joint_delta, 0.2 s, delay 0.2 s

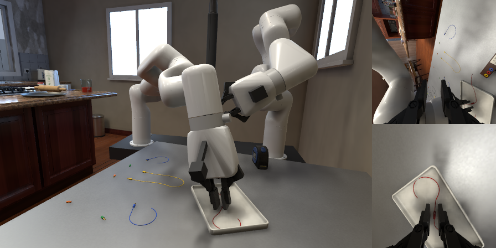R joints 49 67 -37 43 45 65 31, 679 128 855, 15 24 -96, -16 -95 -26, 14. L joints -41 -19 45 139 87 66 149, 488 107 1014, 26 -84 -48, -9 48 -88, 26. Camera 1123 150 1113, -95 -22 -22, -23 97 2

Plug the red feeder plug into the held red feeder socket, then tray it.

R531421480566488525491500 L500499500500500500500500
